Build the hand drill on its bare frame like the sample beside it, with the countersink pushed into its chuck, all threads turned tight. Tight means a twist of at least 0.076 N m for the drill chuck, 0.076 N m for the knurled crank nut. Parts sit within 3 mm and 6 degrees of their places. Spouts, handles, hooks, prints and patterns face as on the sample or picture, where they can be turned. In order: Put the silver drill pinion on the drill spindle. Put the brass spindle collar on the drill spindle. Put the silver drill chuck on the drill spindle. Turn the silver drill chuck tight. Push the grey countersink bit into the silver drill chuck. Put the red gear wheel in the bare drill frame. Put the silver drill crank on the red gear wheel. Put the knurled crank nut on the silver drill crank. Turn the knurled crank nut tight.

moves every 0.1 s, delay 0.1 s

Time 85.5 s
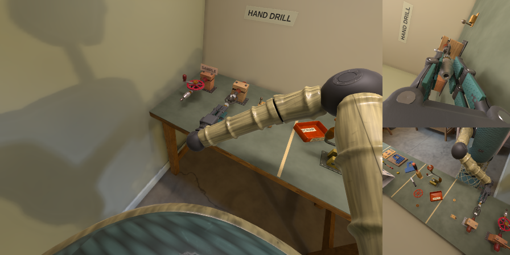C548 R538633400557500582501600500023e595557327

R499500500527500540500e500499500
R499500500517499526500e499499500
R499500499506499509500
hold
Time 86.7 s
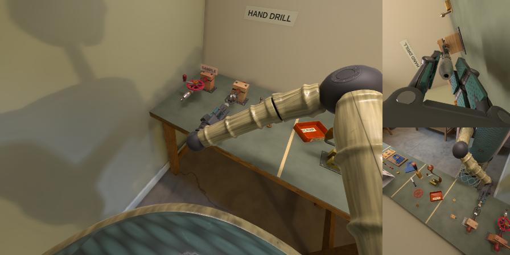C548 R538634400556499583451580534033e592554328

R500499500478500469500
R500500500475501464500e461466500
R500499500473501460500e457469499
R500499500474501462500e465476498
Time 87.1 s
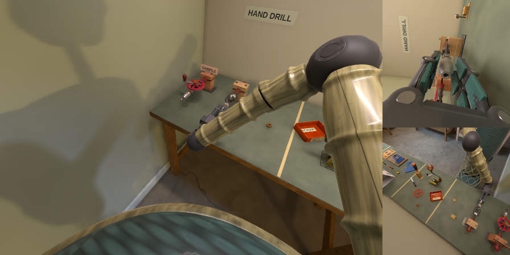C548 R538633400556499583494600505033e576539329

R500499500475501464500e468480497
R500500500475501464500e470483497
R499500499475500464500e484491498
R499500499475500465500e498497499
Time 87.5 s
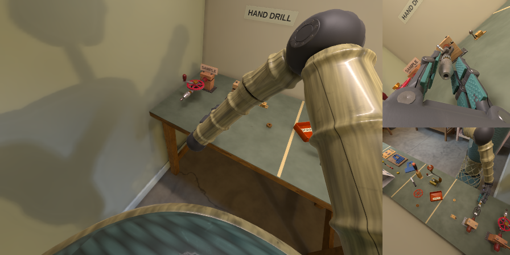C548 R538633400556499583548582468033e560530327

R501500500476501465500e503500500
R501499500476501464500e503502501
R499500500476500464500e500500500
R499500500476500464500e497499500
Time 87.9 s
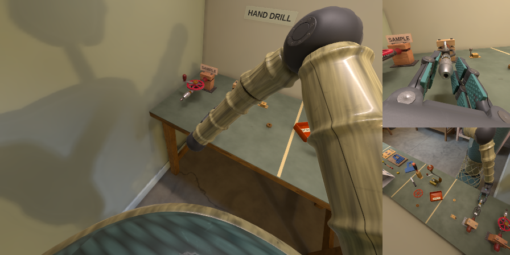C548 R538633400557499582579529446033e560530327

R500500500476500464500e499500500
R500499500475500464500e502500500
R500500500475500464500e503501500
R500500500476500464500e499500500
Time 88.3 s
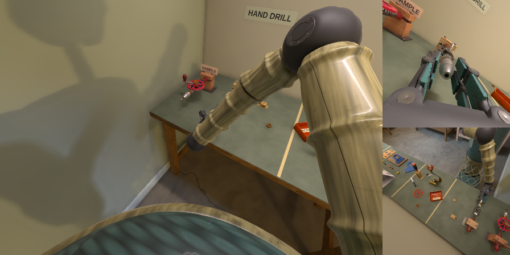C548 R538633400556499583577463447033e560529327

R500500500476500464500e497499500
R500499500476500464500e500499500
R500500500476500464500e502500500
R500500499475500464500e502501500
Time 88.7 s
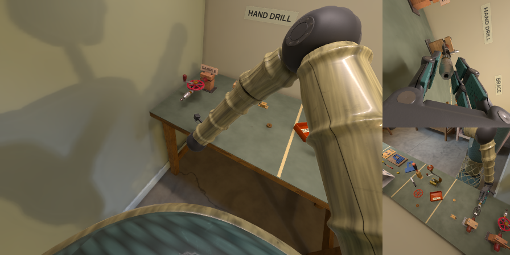C548 R538634400556499583541414471033e559529327

R500500500476501465500e501500500
R500499500484500476500e496498499
R500500500492500488484
hold
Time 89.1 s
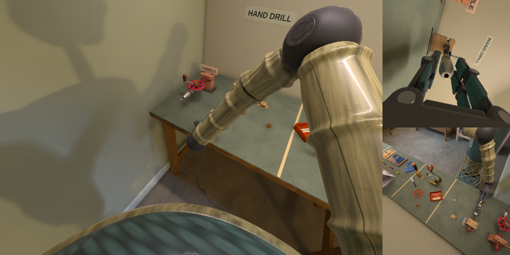C548 R538633400556499583496400502033e559529327

R500500500501500502500
R500500500512500518500e524512503
R500500500523500535500e544525505
R500500500529500543500e551531504
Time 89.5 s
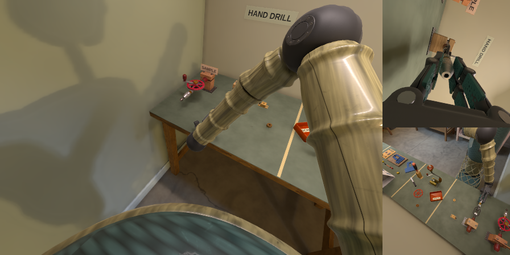C548 R538633400556499583503400497022e562530328

R500500500530500544500e551536502
R499500500530499544500e548540500
R499500500530499545500e545543498
R499500500529500544500
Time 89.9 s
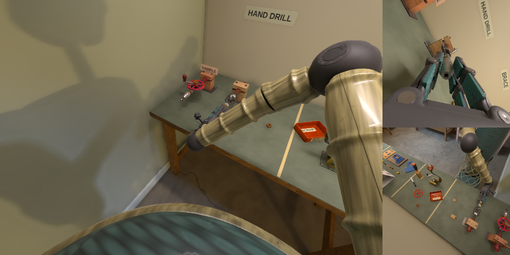C548 R538633400556499583560432458022e583545328

R499500500528500543500e525528497
R499500500528500542500e512511498
R499500500528500542500e501503500
R499500500529499542500e500500500
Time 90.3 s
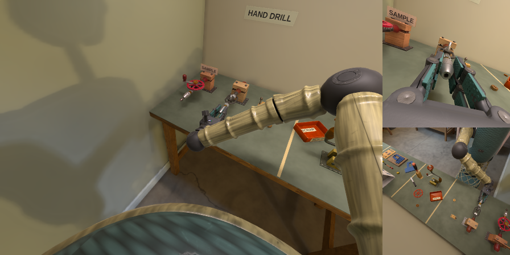C548 R538633400557499582582504444022e594557327

R499500500529499542500e500500500
R499500500528499542500e500500500
R499500500528499541500e500500500
R499500500528499541500e500500500
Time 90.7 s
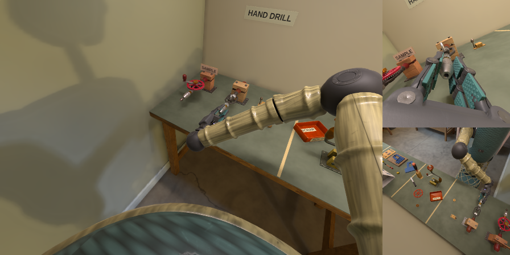C548 R538633400557499582557573462022e595557327

R499500500528499542500e499499500
R499500500528499542500e499499500
R499500500528499541500e500500500
R499500500526499538500e500500500
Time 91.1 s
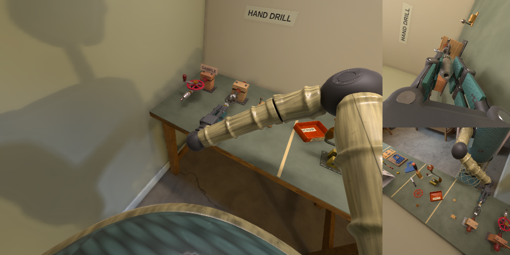C548 R538633400557499582499600501022e595557327

R499500500520499530500e500501500
R500500500514500521500e499499500
R499500500510500515500e494494501
R499500500507500510500e494492501
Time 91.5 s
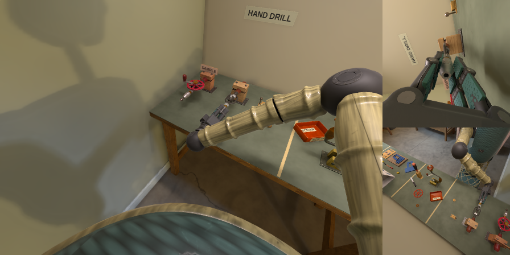C548 R538633400556499583457585530023e594557327

hold
hold
hold
hold
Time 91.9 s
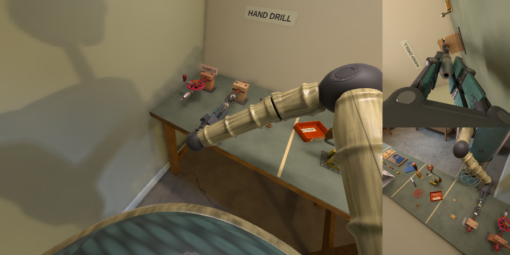C548 R538633400557499582450580535022e592555328

hold
hold
R500500500501500501517
hold
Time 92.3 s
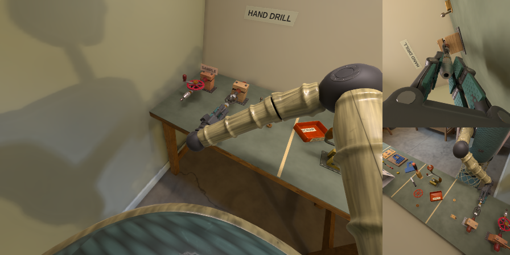C548 R538633400557499582450579535022e592555328

hold
hold
hold
R495500494e489491502
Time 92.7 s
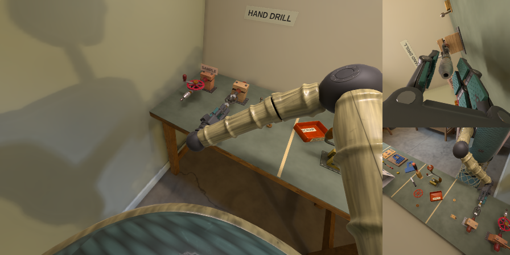C548 R538633400557499582450579535040e593555328

R488500484e475479504
R485497478497499500500e471471502
R488495477492500499500e478466498
R495491481487500498500e481458493
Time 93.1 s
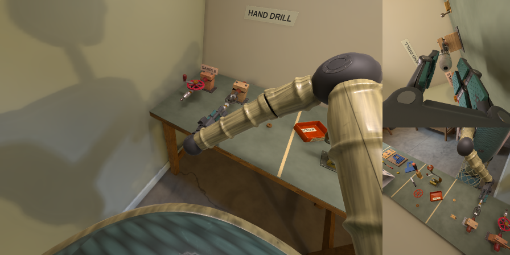C548 R534633394556501583449579534040e585547328

R501487485483499498500e484445486
R505484488481498498500e495445481
R508482490481497499500
R511483494481496499500
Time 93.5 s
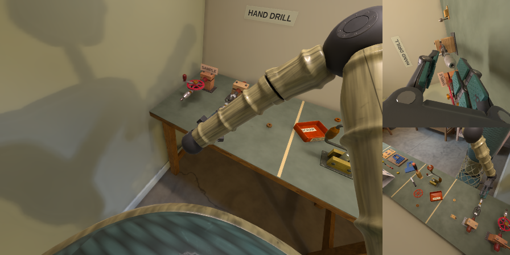C548 R534628387554518582452587513039e579526323

R513483496481496498520
R513483498482495498500
R514484500482494499500
R517486503482493499500e531478474
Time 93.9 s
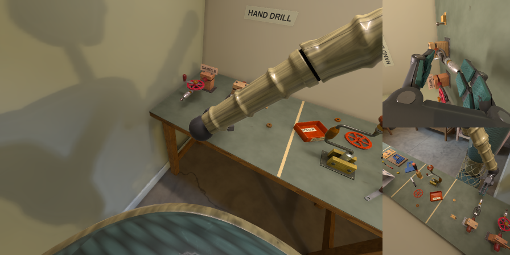C548 R539621385550539578454588485060e589511313

R519487507482492499500e531482474
R522489511483492499500e529485476
R524491514483492499500e526489478
R526494519483491500500e525494481
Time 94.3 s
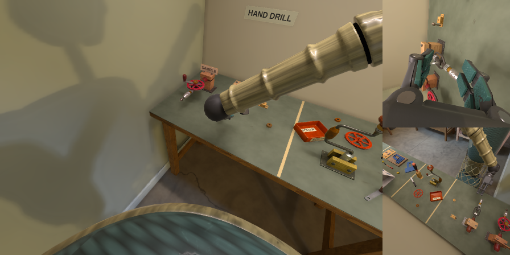C548 R547615388542558570459581457060e601503302

R529497523483490500500e523499485
R531498527484490499500e521504490
R532501530484489500500e519510495
R534503532484489500500e519516499
